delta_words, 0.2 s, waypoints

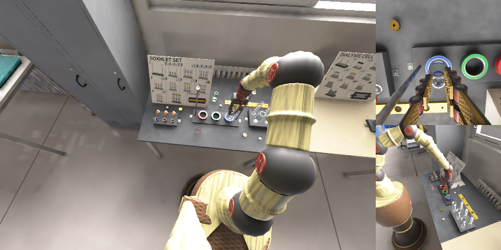R 315 883 508, 0 100 0, -99 0 10, 23. Base. Camera 1736, 0 91 41, 100 0 0

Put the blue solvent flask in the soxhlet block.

R right 1 down 6 close 5 B500500500
